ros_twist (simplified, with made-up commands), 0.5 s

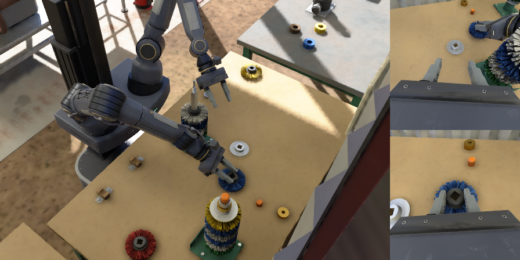R 649 -62 759, 80 19 -57, 23 -97 0, 37. L 469 139 860, 72 -31 -63, -39 -92 0, 55. Base. Camera 971 -731 1894, -37 52 -77, 81 59 0

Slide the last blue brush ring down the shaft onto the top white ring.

right_twist: {linear: {x: -0.014, y: -0.002, z: 0.105}, angular: {x: 0.00, y: 0.00, z: 0.04}}
right_gripper: {position: 0.025}
left_twist: {linear: {x: 0.000, y: 0.000, z: 0.000}, angular: {x: 0.00, y: 0.00, z: 0.00}}
left_gripper: {position: 0.055}
cmd_vel: {linear: {x: 0.000, y: 0.000}, angular: {z: 0.000}}
